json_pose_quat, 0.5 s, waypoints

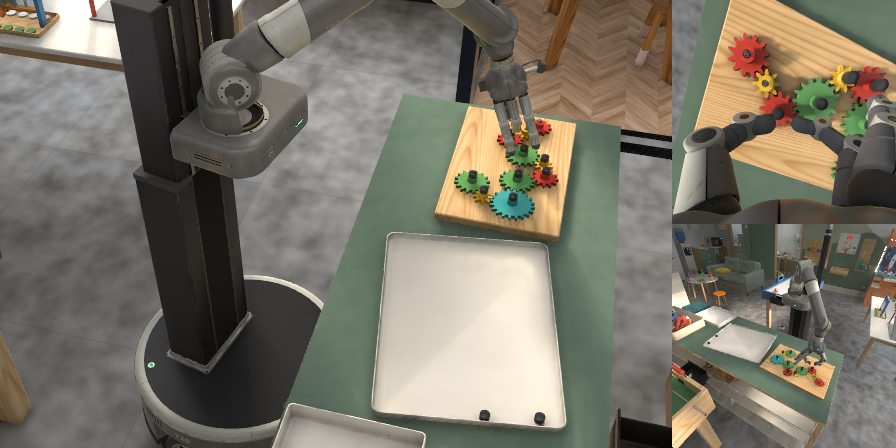R 545 521 87, 26 11 -96, 51 -86 4, 19, tips 0 -22 158, 30 111 167, 0 19 160, -30 112 167. Base. Camera 950 -1252 1350, -34 66 -67, 89 46 0
{"arm": {"position": [0.545, 0.521, 0.087], "rotation": [0.020, -0.954, -0.263, -0.141], "gripper": 0.019, "thumb": [0.000, -0.022, 0.158], "index": [0.030, 0.111, 0.167], "middle": [0.000, 0.019, 0.160], "ring": [-0.030, 0.112, 0.167]}, "base": [0.000, 0.000, 0.000]}

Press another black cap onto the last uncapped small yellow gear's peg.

{"arm": {"position": [0.587, 0.368, 0.113], "rotation": [-0.002, -0.984, -0.118, -0.133], "index": [0.030, 0.125, 0.157], "ring": [-0.030, 0.124, 0.157]}}
